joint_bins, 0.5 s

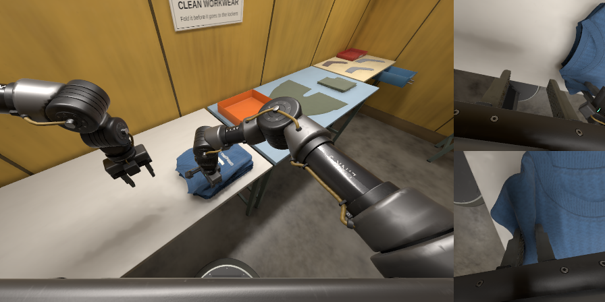R joints 89 -15 -120 73 -60 6 -128, 487 72 879, 2 2 -100, 79 61 3, 18. L joints 116 44 -119 132 -71 7 31, 409 293 1053, 0 0 -100, 61 -79 0, 57. Torso joints 811. Base. Head 0 48. Camera 127 0 1505, 67 0 -74, 0 -100 0

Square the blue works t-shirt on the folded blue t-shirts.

127 123 126 117 127 136 123 13 128 128 128 128 128 128 128 132 128 128 128 128 128 128
